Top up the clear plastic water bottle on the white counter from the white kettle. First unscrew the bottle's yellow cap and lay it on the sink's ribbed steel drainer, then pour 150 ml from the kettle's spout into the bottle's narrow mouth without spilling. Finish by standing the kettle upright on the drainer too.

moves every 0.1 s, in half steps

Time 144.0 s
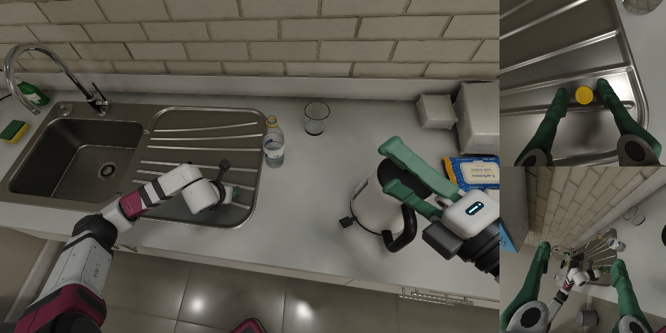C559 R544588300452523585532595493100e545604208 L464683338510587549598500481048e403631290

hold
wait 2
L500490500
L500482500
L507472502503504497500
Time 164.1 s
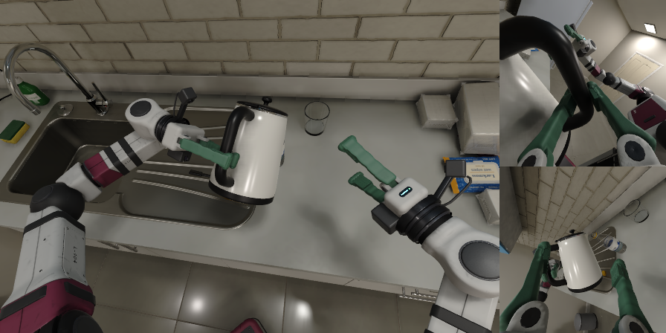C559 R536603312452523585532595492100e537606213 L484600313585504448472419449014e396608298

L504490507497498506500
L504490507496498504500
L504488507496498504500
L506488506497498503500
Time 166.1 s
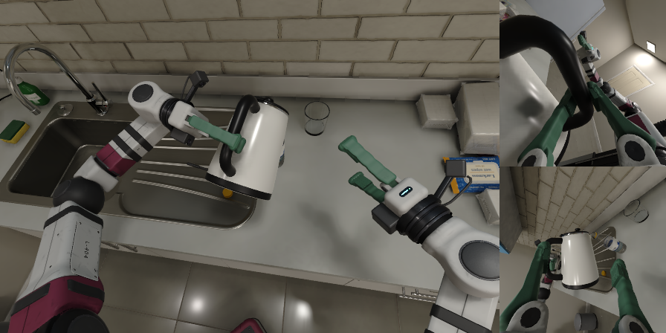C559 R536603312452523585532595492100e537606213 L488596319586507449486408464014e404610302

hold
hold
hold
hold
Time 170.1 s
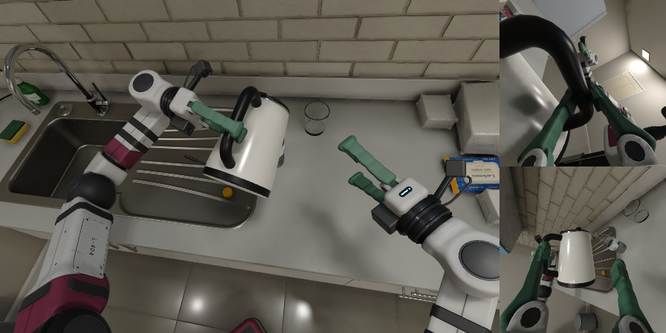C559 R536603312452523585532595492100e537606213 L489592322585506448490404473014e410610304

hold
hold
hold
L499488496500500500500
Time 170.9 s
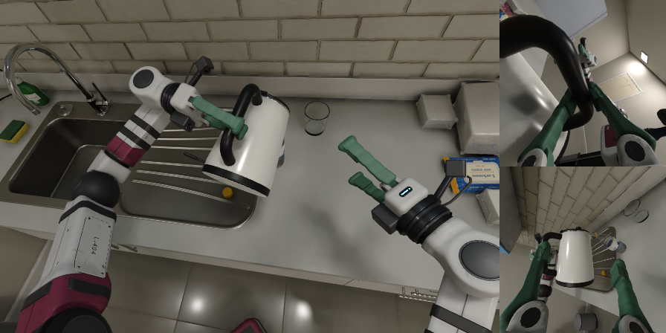C559 R536603312452523585532595492100e537606213 L489591323585506448492403476014e412610305

hold
hold
hold
hold
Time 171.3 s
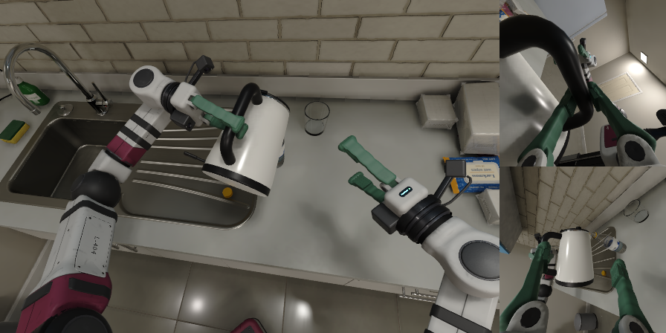C559 R536603312452523585532595492100e537606213 L490591324585506448492403476014e412610305

hold
hold
L500490497500500500500
L500486500499500501500
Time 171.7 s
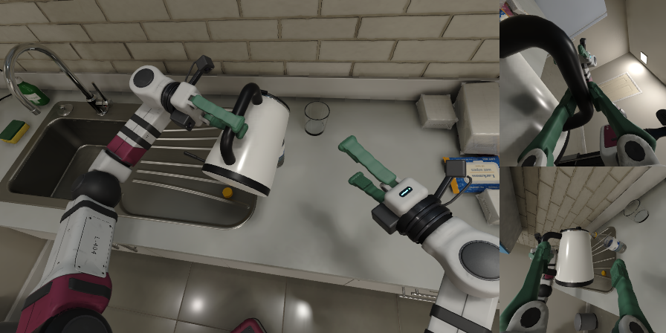C559 R536603312452523585532595492100e537606213 L490591324585506448492403477014e413610305

L503486500497500503500
L503488500
L500488497499500499500
hold
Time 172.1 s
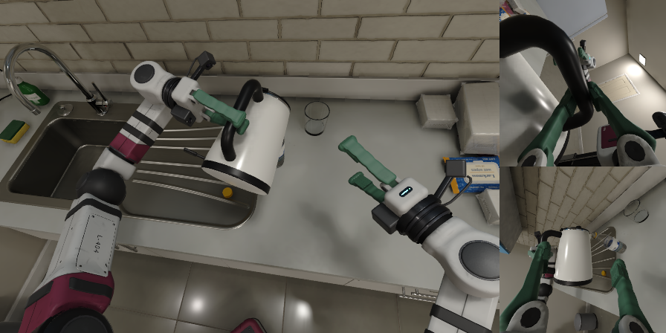C559 R536603312452523585532595492100e537606213 L490589325585505448494402480014e415610306

hold
hold
hold
hold
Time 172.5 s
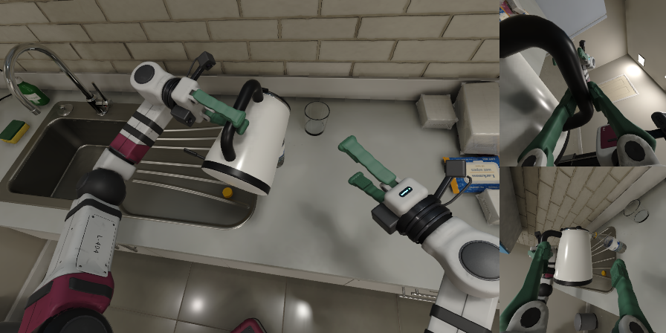C559 R536603312452523585532595492100e537606213 L490589325585505448493402480014e415610306

hold
L500490497499500501500
L500488500
L501486501499500501500
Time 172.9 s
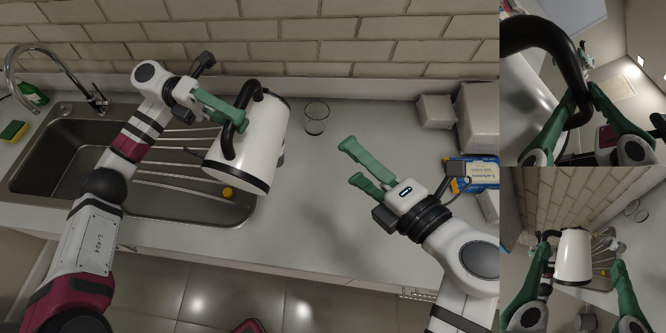C559 R536603312452523585532595492100e537606213 L490589326585505447494402481014e416610306

L501486501497498503500
hold
hold
L497492491501500499500
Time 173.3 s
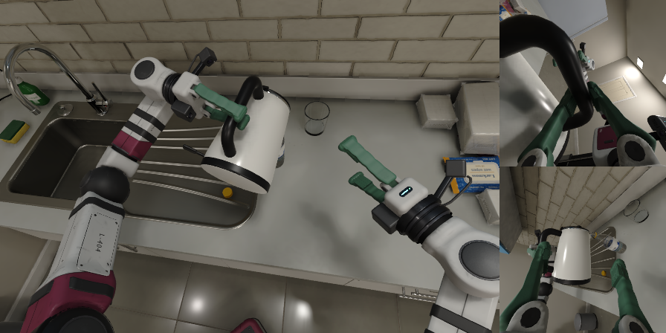C559 R536603312452523585532595492100e537606213 L491588327585505448496402483013e417609307

hold
hold
hold
hold
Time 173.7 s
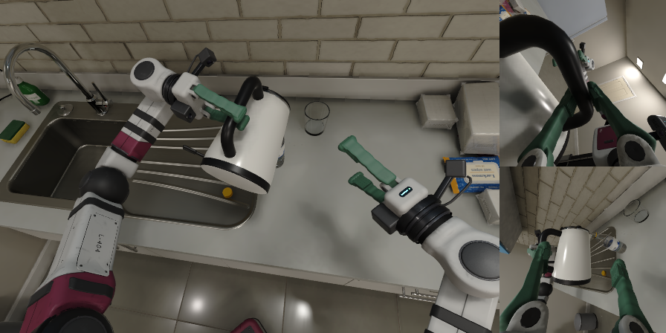C559 R536603312452523584532595492100e537606213 L491588327585505448495402483013e417609306

hold
hold
hold
hold
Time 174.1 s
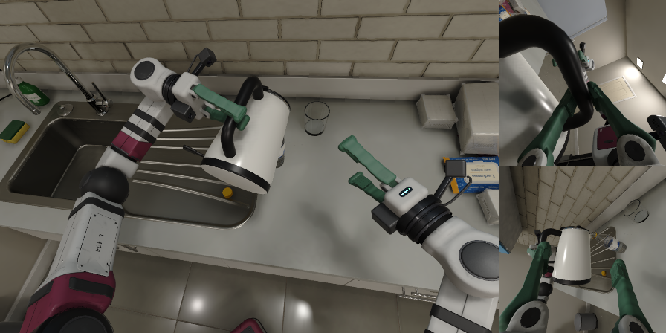C559 R536603312452523584532595492100e537606213 L491588327585505448495402483013e417609306

hold
hold
hold
hold
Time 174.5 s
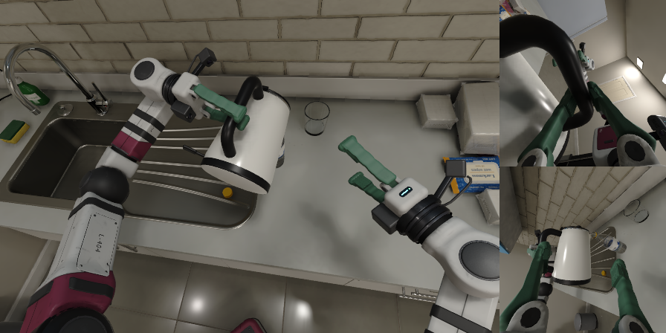C559 R536603312452523585532595492100e537606213 L491588327585505448495402483013e417609306

hold
hold
hold
hold
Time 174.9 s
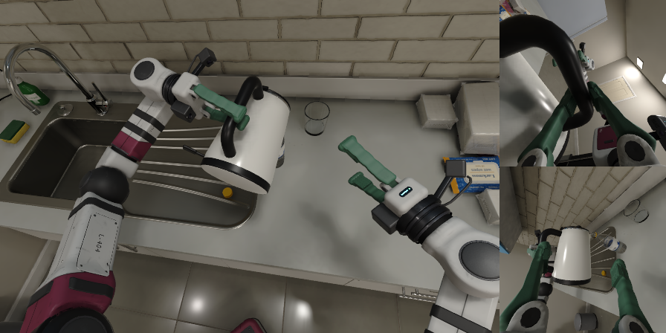C559 R536603312452523585532595492100e537606213 L491588327585505448495402483013e417609306

hold
hold
hold
hold
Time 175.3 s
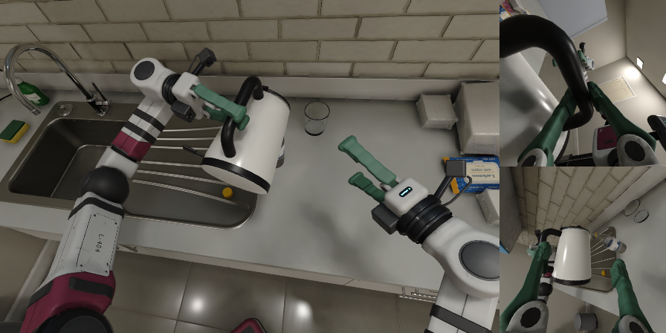C559 R536603312452523585532595492100e537606213 L491588327585505448495402483013e417609306

hold
hold
hold
hold
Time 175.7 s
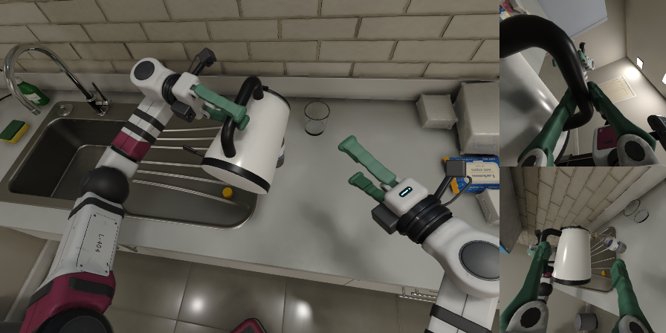C559 R536603312452523585532595492100e537606213 L491588327585505448495402483013e417609306

hold
hold
hold
hold
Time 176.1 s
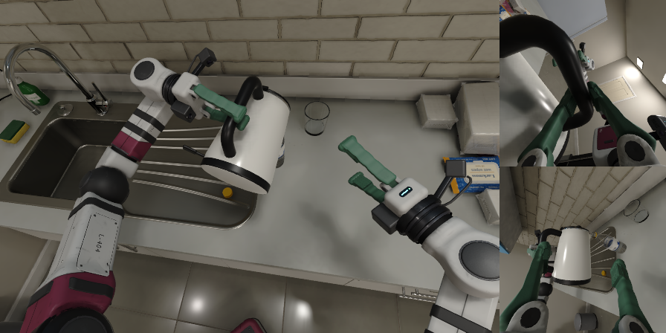C559 R536603312452523585532595492100e537606213 L491588327585505448495402483013e417609306

hold
hold
hold
hold
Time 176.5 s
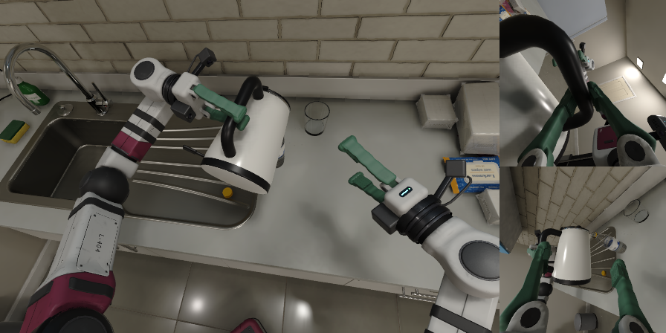C559 R536603312452523585532595492100e537606213 L491588327585505448495402483013e417609306

hold
hold
hold
hold
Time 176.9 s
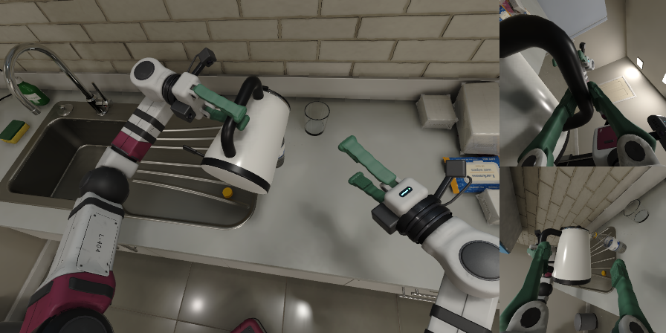C559 R536603312452523585532595492100e537606213 L491588327585505448495402483013e417609306

L500492497499500501500
L501490499
L503490497499500501500
L501490496
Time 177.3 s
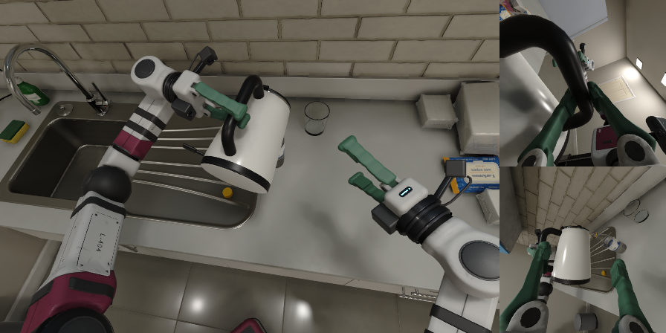C559 R536603312452523585532595492100e537606213 L491588327585505448496401485013e418609307

hold
L499492496500500500500
hold
hold
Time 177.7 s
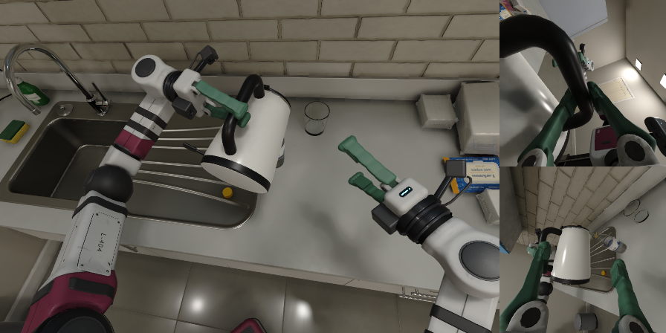C559 R536603312452523585532595492100e537606213 L491587328585505448497401485013e419609307

hold
hold
hold
hold
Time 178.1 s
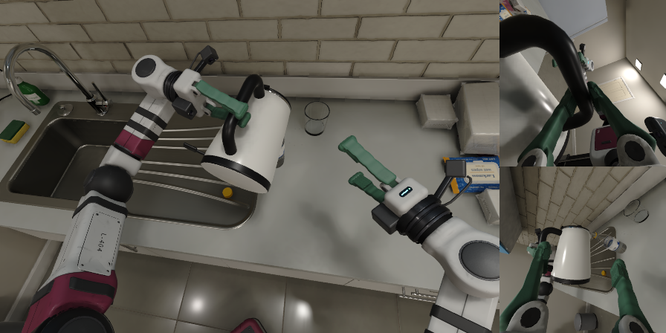C559 R536603312452523585532595492100e537606213 L491587328585505448496401485013e419609307

L500490494500500500500
L501488499499500501500
L501488499497500503500
L501490499
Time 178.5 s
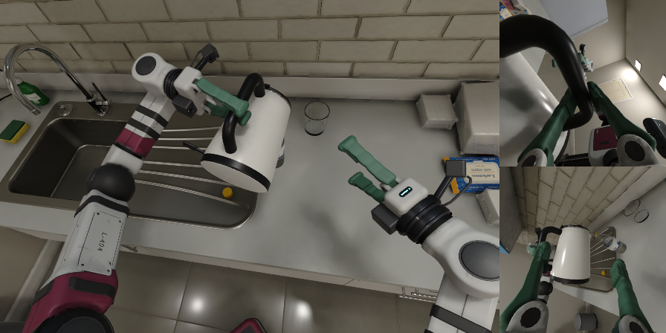C559 R536603312452523585532595492100e537606213 L492587328585505448497401487013e421608308

hold
L499492496500500500500
hold
hold
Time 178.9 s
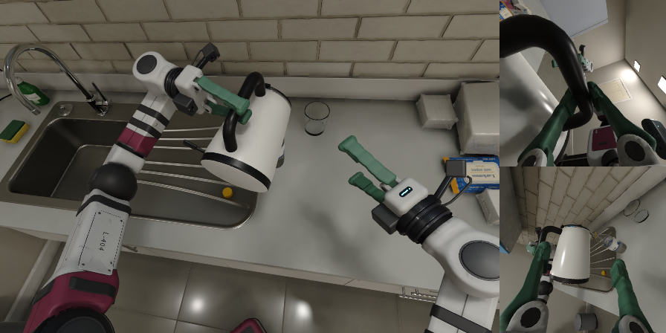C559 R536603312452523585532595492100e537606213 L492586329585504448498401488013e421608308

hold
hold
hold
hold
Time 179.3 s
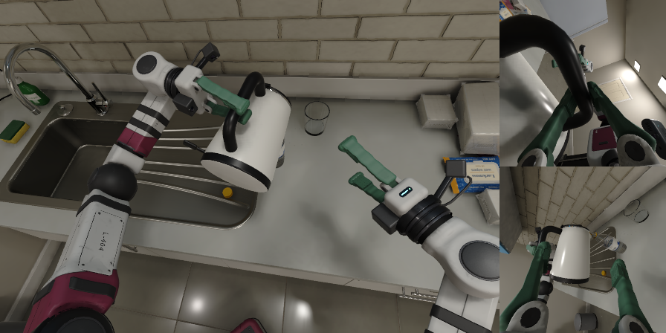C559 R536603312452523585532595492100e537606213 L492586329585504448498401488013e421608308

L500492494500500500500
L499490496
L500490497499500501500
hold
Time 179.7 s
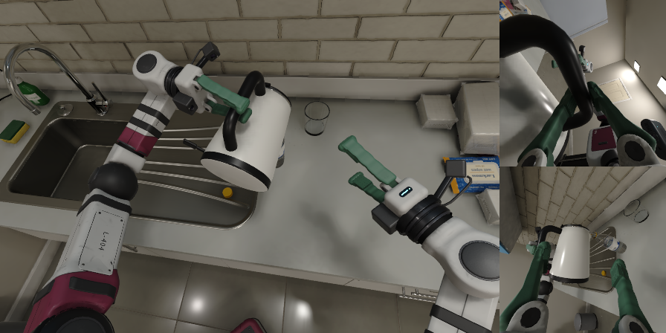C559 R536603312452523585532595492100e537606213 L492586329585504448498401488013e422608308

hold
hold
hold
hold
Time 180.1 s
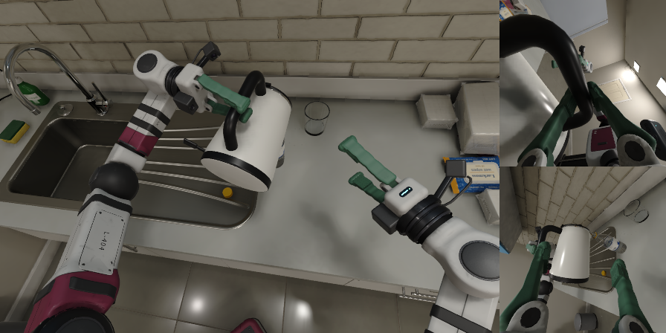C559 R536603312452523585532595492100e537606213 L492586329585504448498401489013e422608308

hold
hold
L499492496
L499492496499500501500
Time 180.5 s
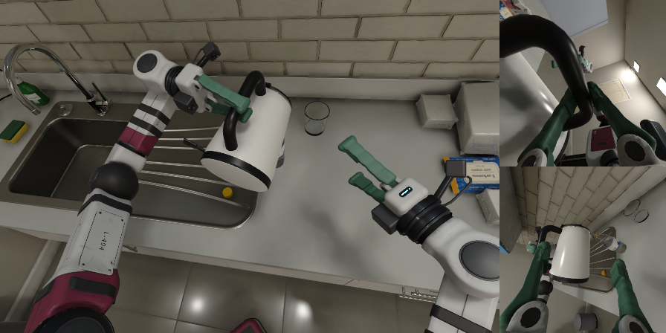C559 R536603312452523585532595492100e537606213 L492586329585504448498401489013e423608308

L501490496
hold
L499492496500500500500
hold
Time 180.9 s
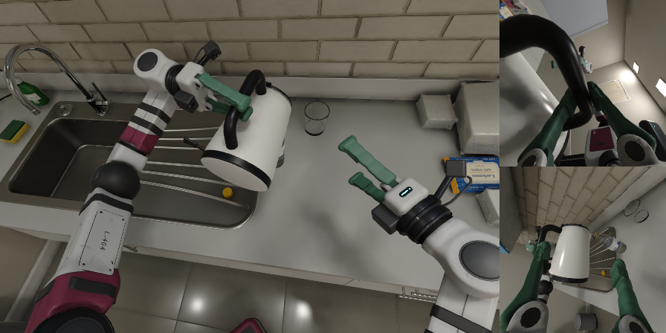C559 R536603312452523585532595492100e537606213 L493585330585504448499401490013e423608308

hold
hold
hold
hold
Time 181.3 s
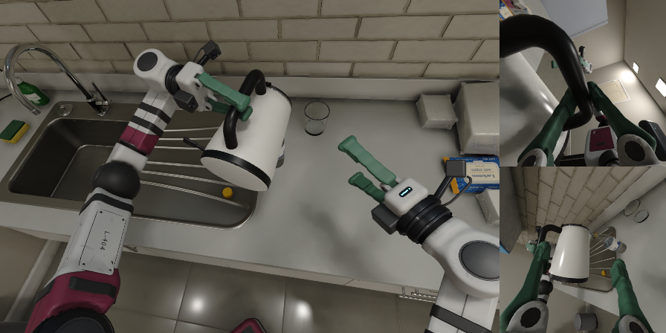C559 R536603312452523585532595492100e537606213 L492585330585504448499400490013e423608308

hold
hold
hold
L499492496499500501500
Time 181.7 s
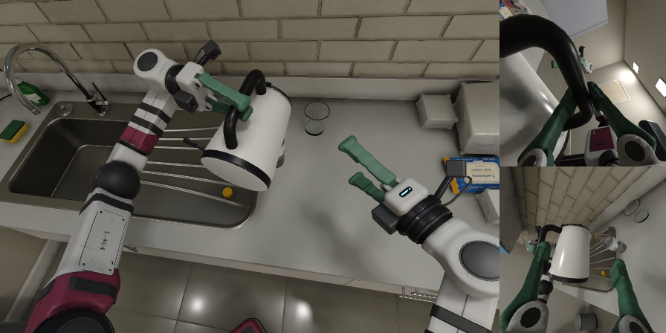C559 R536603312452523585532595492100e537606213 L492585330585504448499400490013e423608308

L500490497
L501492496499500501500
hold
hold
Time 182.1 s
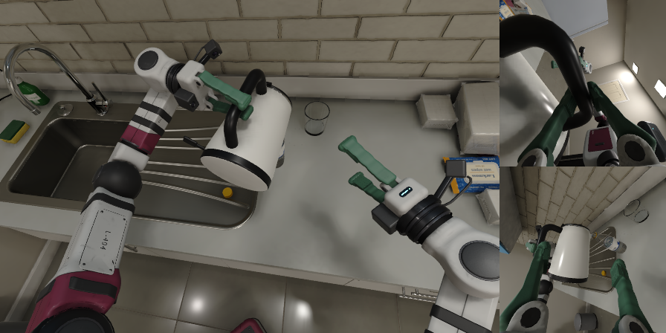C559 R536603312452523585532595492100e537606213 L493585330585504447500400492013e424607308

L497492494
hold
hold
hold
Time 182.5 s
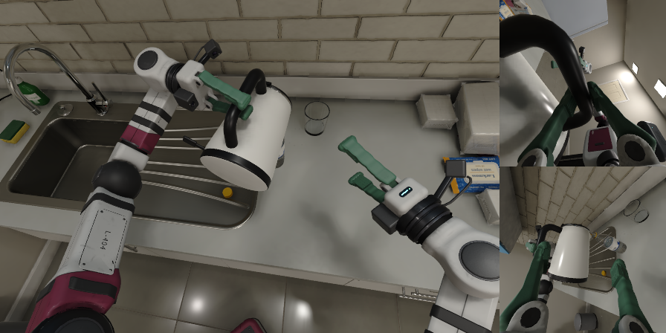C559 R536603312452523585532595492100e537606213 L493585330585504447500400492013e424607309

hold
hold
L499492496
L500492497499500501500
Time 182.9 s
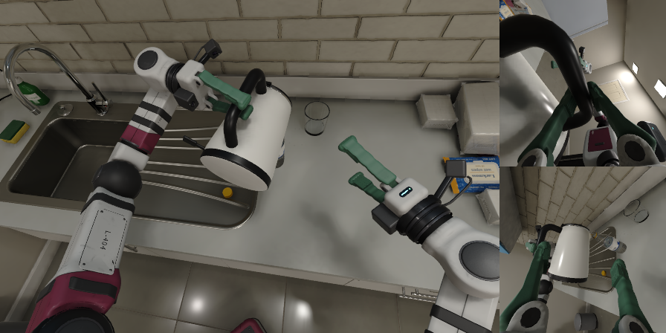C559 R536603312452523585532595492100e537606213 L493585330585504448500400491013e424607309

L500492497
L500492497
L500492497
L500492494497500500500
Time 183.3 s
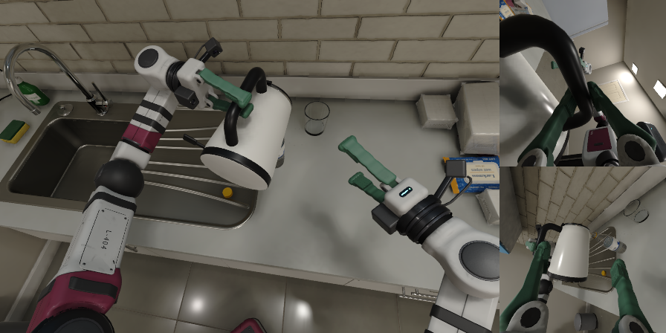C559 R536603312452523585532595492100e537606213 L493585331585504447500400492013e426607309

L500492494
hold
hold
hold
